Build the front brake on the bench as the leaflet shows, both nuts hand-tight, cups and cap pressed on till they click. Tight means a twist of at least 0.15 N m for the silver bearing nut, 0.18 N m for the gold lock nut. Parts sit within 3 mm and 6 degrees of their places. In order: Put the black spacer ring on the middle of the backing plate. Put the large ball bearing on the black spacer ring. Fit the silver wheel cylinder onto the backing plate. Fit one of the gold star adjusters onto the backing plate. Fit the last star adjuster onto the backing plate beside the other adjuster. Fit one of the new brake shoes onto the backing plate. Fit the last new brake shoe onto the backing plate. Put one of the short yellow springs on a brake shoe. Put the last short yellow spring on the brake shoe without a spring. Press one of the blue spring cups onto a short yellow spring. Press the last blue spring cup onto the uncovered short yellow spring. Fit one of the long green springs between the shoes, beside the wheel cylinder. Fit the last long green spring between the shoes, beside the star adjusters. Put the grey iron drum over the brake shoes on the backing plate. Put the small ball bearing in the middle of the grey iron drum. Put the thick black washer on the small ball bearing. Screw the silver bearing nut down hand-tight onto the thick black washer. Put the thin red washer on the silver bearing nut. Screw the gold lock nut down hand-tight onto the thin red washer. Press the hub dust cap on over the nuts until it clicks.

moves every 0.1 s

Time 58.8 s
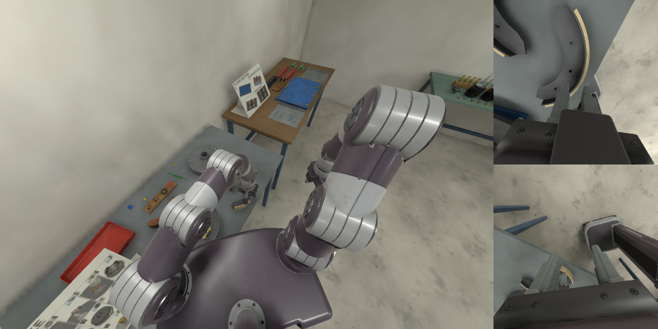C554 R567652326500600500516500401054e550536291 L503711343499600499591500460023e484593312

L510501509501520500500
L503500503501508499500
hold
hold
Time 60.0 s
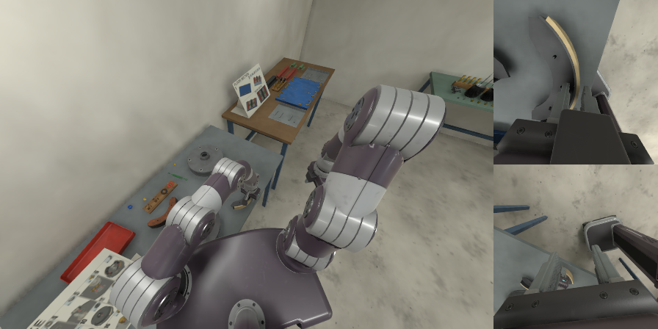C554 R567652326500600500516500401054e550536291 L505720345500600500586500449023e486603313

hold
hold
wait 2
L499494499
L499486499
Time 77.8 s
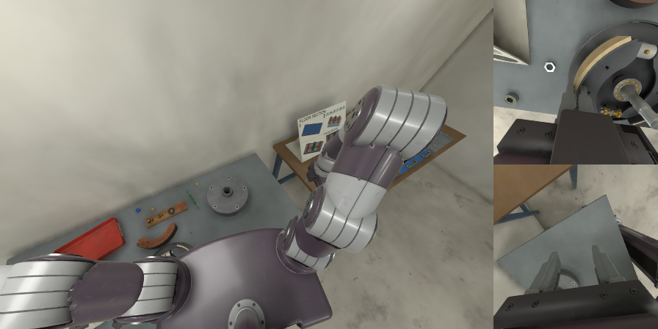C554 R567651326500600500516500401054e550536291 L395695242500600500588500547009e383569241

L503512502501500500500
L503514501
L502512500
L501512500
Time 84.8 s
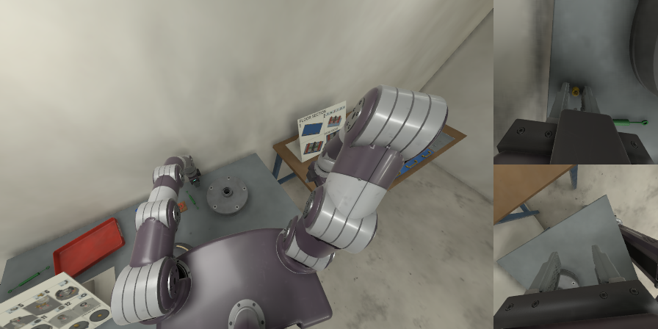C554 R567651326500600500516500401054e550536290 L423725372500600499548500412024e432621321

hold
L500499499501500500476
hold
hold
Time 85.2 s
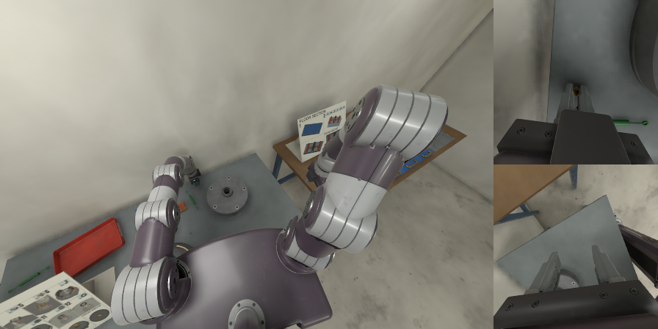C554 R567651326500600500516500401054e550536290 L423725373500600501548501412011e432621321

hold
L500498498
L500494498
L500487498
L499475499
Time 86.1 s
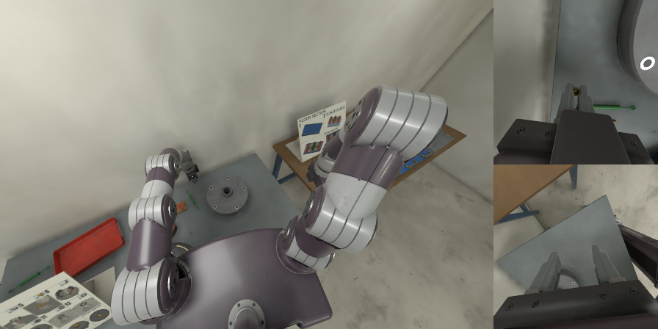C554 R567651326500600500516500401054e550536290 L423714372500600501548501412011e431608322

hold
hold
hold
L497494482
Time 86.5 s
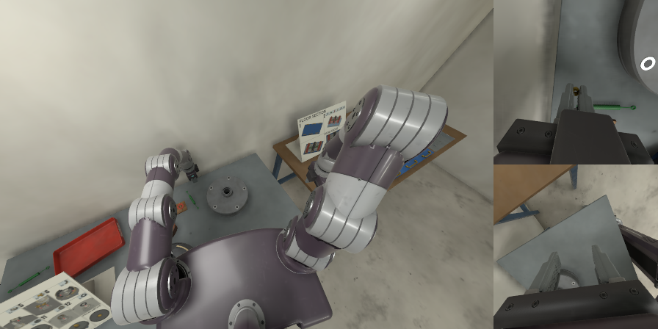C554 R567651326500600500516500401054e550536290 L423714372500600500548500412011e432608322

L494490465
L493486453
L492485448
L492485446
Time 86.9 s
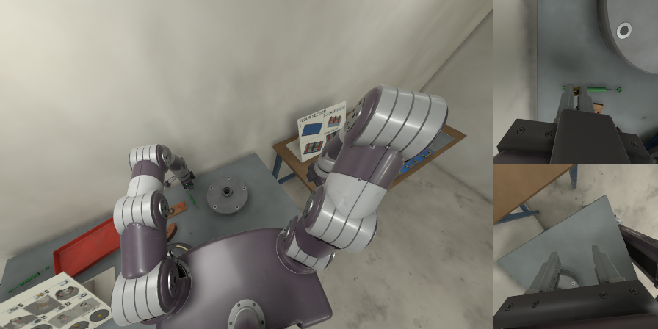C554 R567651326500600500516500401054e550536290 L420709356500600502548502412011e428592319

L491485446498500500500
L491485446
L491485446
L492486445
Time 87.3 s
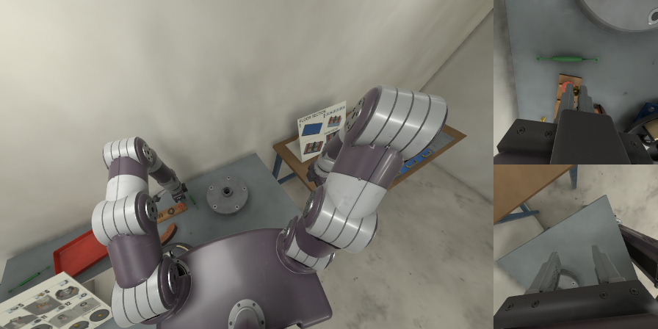C554 R567651326500600500516500401054e550536290 L416703334500600501548501412011e423579312

L492486445
L492487445
L491489446
L491492445
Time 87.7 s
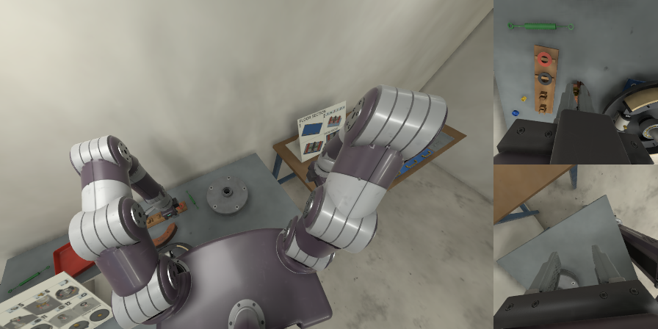C554 R567651326500600500516500401054e550536291 L413698315500600501548501412011e417571303

L491495444
L491497445
Re500500499 L491498444e471499475
L492499444
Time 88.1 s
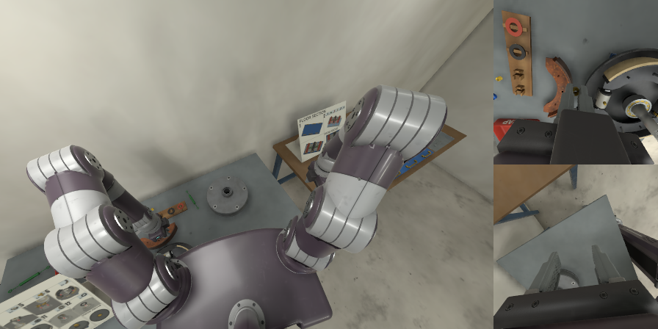C554 R567651326500600500516500401054e550536291 L409696290501600501548500412011e405569292

L492500444
L492500444
L492500444498500501500
L492500444
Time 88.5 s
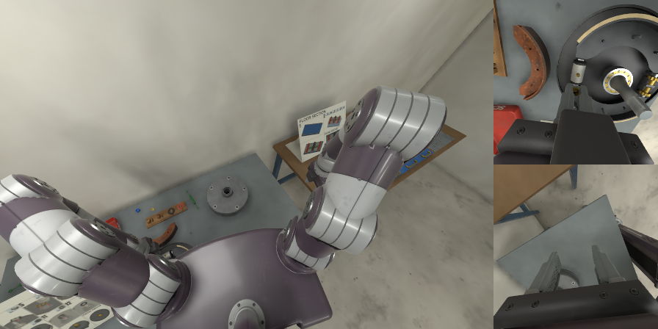C554 R567651326500600500516500401054e550536291 L405696267501600501548501412011e391570274

L492500445
L493499452
L495499461
L497500476
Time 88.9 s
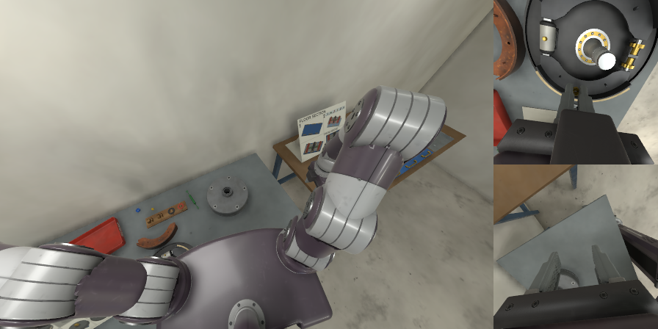C554 R567651326500600500516500401054e550536291 L402696249500600501548501412011e385571249

L499500490
L500500498
hold
hold
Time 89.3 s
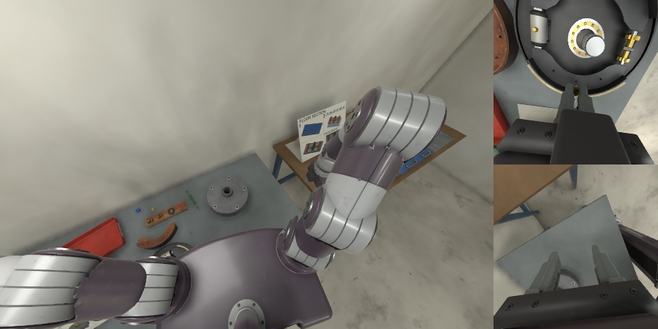C554 R567651326500600500516500401054e550536291 L402696246500600500548500412011e384571246

hold
hold
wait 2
L501499500
hold
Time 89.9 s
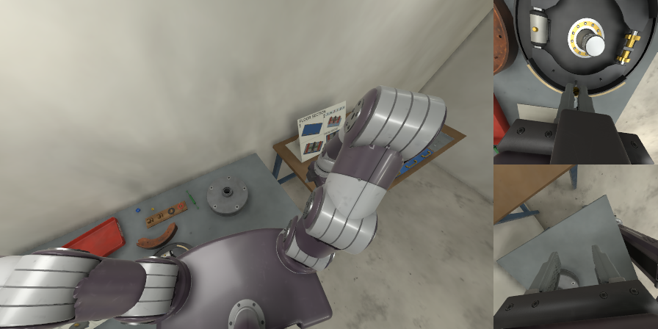C554 R567651326500600500516500401054e550536291 L402696246500600500548500412011e384571246

hold
L501500500
hold
L500504499
L498513498
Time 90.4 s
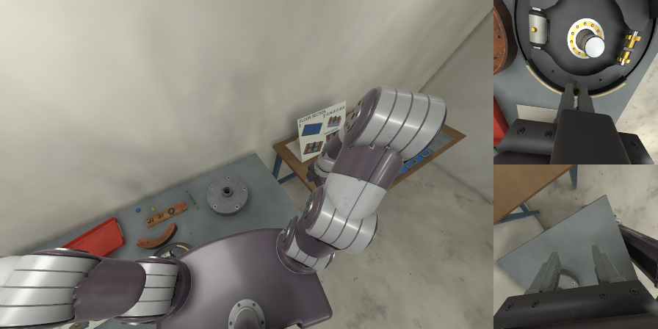C554 R567651326500600500516500401054e550536291 L402698246500600500548500412011e384572246

L497518497
L498515498
L500512499
L501512500
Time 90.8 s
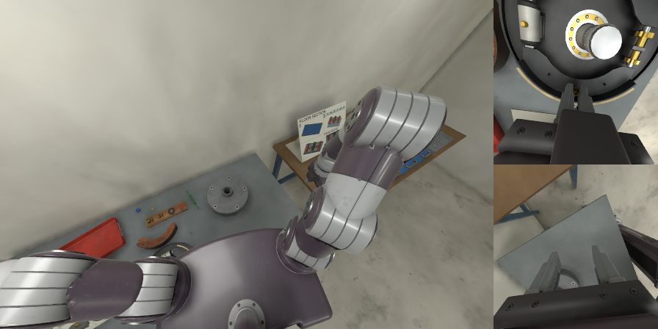C554 R567651326500600500516500401054e550536291 L401704245500600500548500412011e381579245

L501510500
L500507500
L500503500
hold
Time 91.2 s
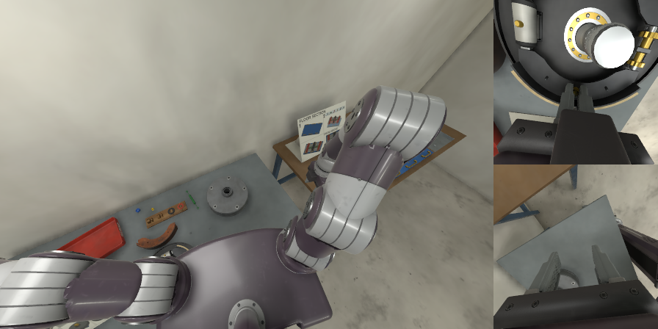C554 R567651326500600500516500401054e550536291 L401707245500600500548500412011e379583245

hold
L500502500500500500515
L500502500500500500508
L500500500
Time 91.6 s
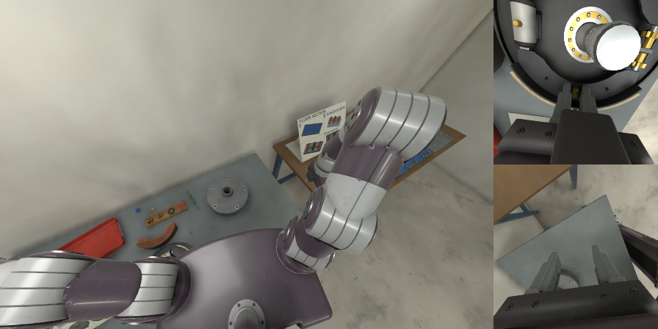C554 R567651326500600500516500401054e550536291 L401707245500600500548500412019e379583245

L500494500
L501488500
L501478500
L501468500
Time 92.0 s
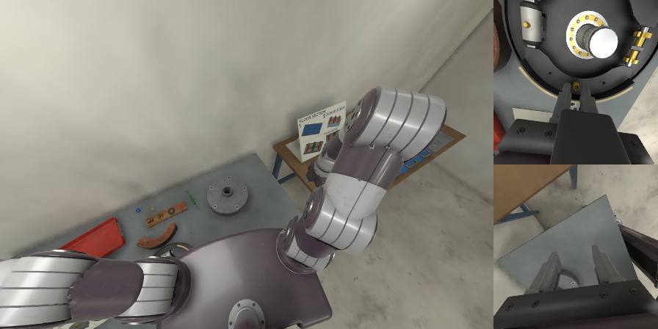C554 R567651326500600500516500401054e550536291 L401701245500600500548500412019e381578245

L501457500
L501450500
L501447500e547441499
L502451500e553448499
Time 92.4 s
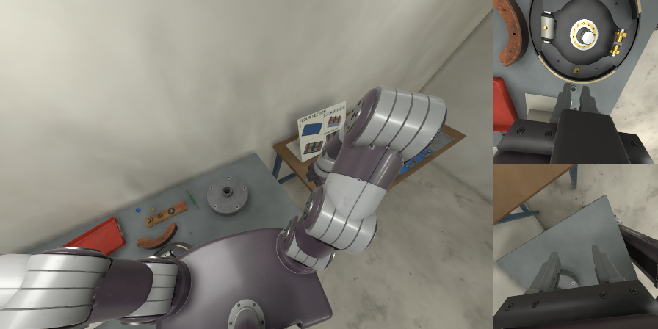C554 R567651326500600500516500401054e550536291 L401680245499600500548500412019e395555245

L502468500e537468499
Le514488500
hold
hold
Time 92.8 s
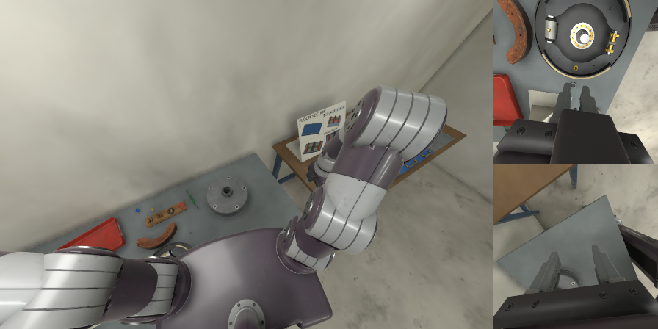C554 R567651326500600500516500401054e550536291 L401674245500600500548500412019e404547245

hold
hold
B499502499
B494509495
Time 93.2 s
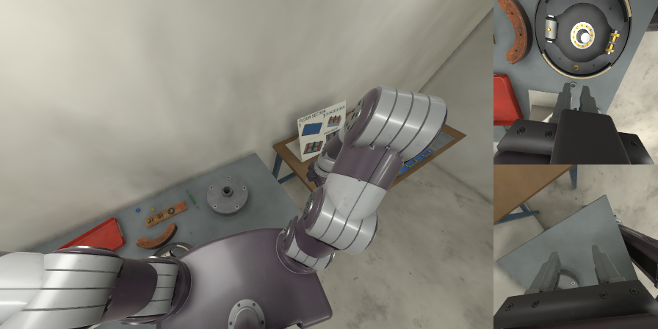C554 R567651326500600500516500401054e549536291 L401674245500600500548500412019e404547245

B488519489
B481529483
B476537479
B471545474
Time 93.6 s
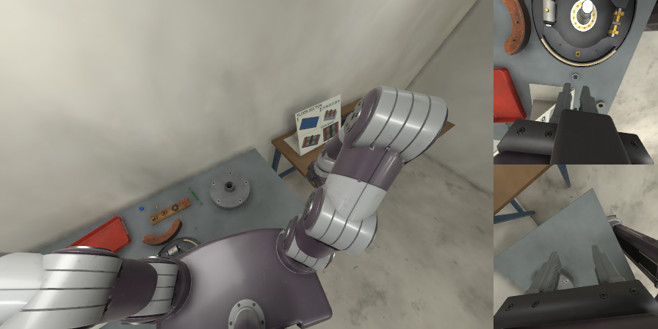C554 R567651325500600500516500401054e548536289 L400674244500600499548500412019e403547243

B468551471
L500499500 B465556469
B464558467
B464558467
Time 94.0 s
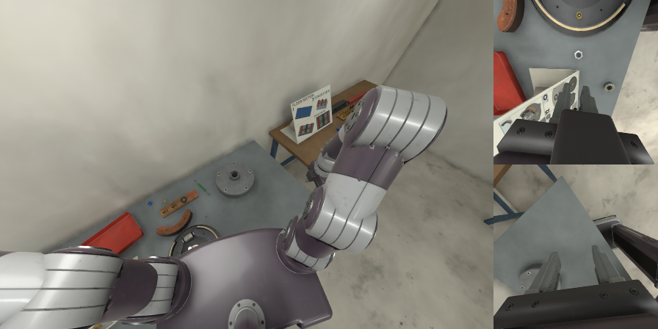C554 R567651326500600500516500401054e551536294 L401674245500600500548500412019e406547246

B465556468
B467551471
B471545474
B476538478
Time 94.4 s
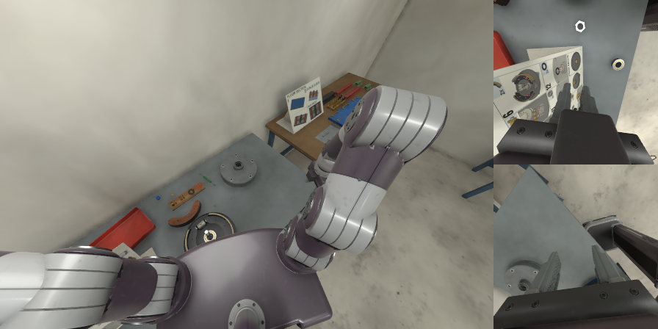C553 R568651327500600500516500401054e551536292 L402675246500600500548500412019e405547246

B482529483
B487520489
B494509494
hold
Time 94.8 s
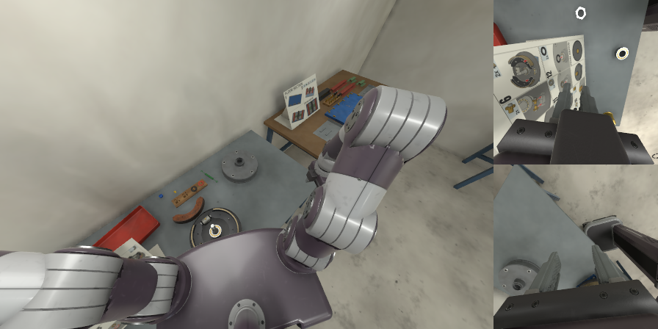C553 R568651327500600500516500401054e551536292 L402675246500600500548500412019e406547246

hold
hold
hold
hold
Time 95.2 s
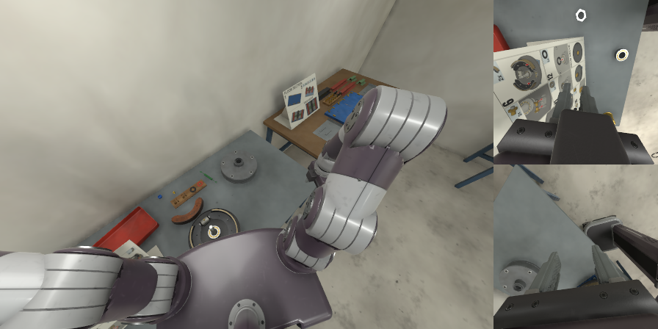C554 R567651326500600500516500401054e549536290 L401674245500600500548500412019e404547245

hold
hold
hold
L509499517500499500500
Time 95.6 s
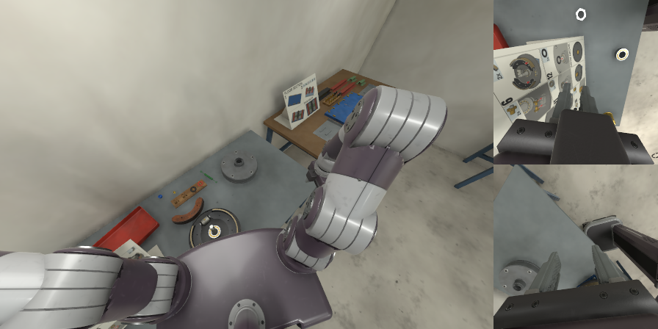C554 R567651326500600500516500401054e550536291 L401674246500600500548500412019e405547245

Re500500501 L516499533500498500500e514500530
L521500544500497500500
L524500548501497500500
L525499550501497500500
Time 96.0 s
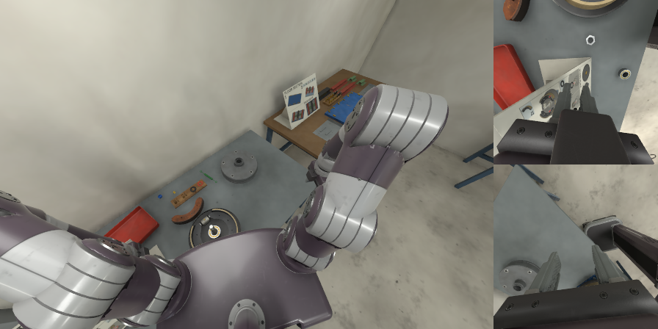C554 R567651326500600500516500401054e550535291 L411674264499600499551499414019e411547261

L524499550501497499504
L520502551502497499500e524503537
L514505551502497499500e520506533
L505510552501497499500e512512532
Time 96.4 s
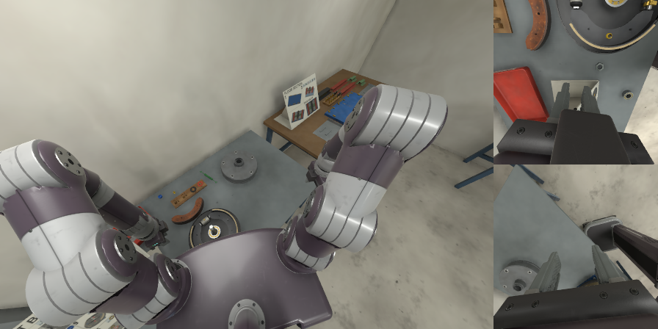C554 R567651326500600500516500401054e550536291 L418677285500600499555499417023e421549278

Re500501498 L498514552501497500500e502516537
Re500501498 L490518551501497500500e494519539
L484520549501497500500
L480522547501497500500
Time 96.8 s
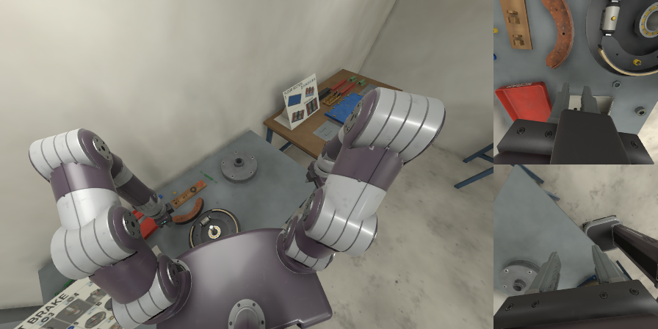C554 R567652326500600500516500401054e550536290 L414686305501600499559499419023e419558294

L479523547501497501500
L480524546501497501500
L480524545501497500500
L480524545501496500500
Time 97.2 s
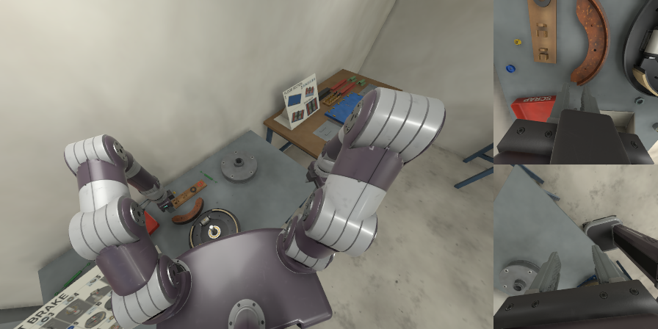C554 R567652326500600500516500401054e550536290 L406696324501600498562498422023e416571304

L479524545501496500500
L480525545502497501500
L480525545502497501500
L480524545501497501500
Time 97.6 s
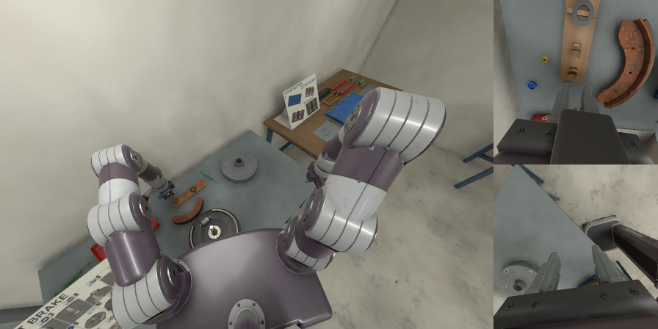C554 R567652326500600500516500401054e550536290 L398707343500600499566499425023e413586311

L480524545501497500500
L482521539501497500500
L485518532502497501500e497540508
L491510519e498524505
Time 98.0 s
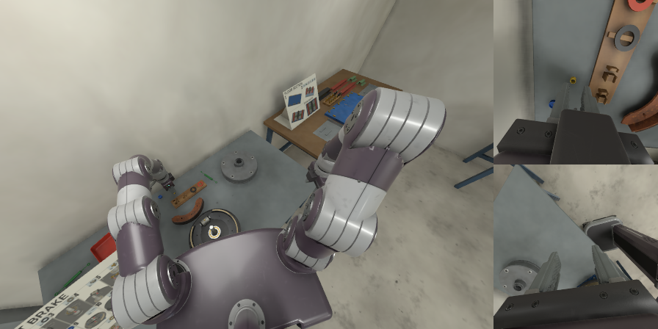C554 R567652326500600500516500401054e550536290 L392716358500600499569499428023e412605315

L497503506e499509502
L499499501e500501500
Le499501500
hold
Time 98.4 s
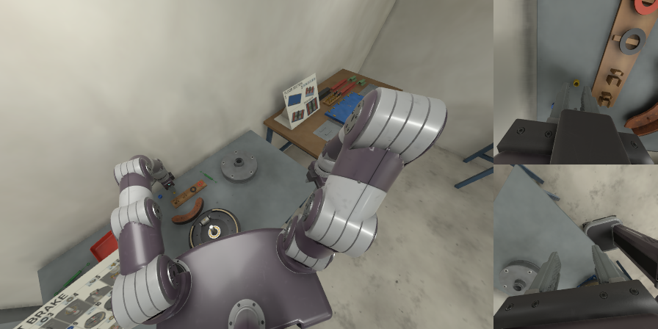C554 R567651326500600500516500401054e550536290 L391716359500600500569500428023e412607316

hold
hold
L499514497
L499526495
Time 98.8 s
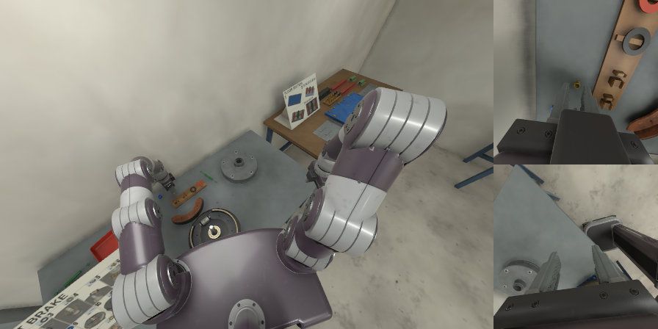C554 R567651326500600500516500401054e550536290 L391720358500600500569500428023e411609316

L500524496
L500512498
hold
hold
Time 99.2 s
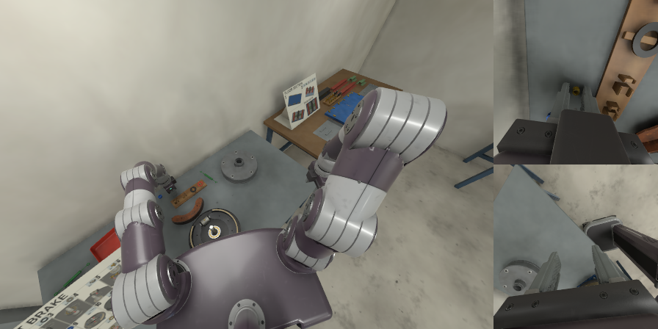C554 R567651326500600500516500401054e550536289 L391725358500600500569500428023e411615315

L500499499
L500499499500500500477
hold
hold
hold
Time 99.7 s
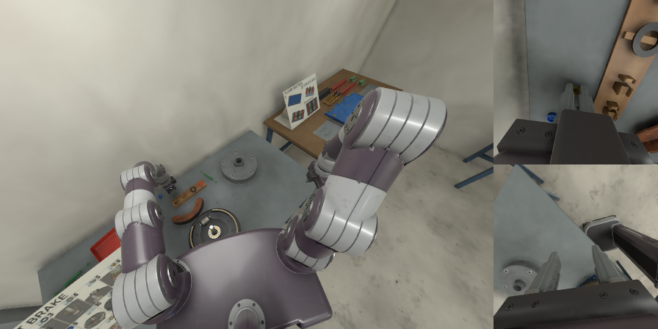C554 R567651326500600500516500401054e550536290 L391725358500600500569500428011e411615315

hold
L500494499
L500486499
L500474499
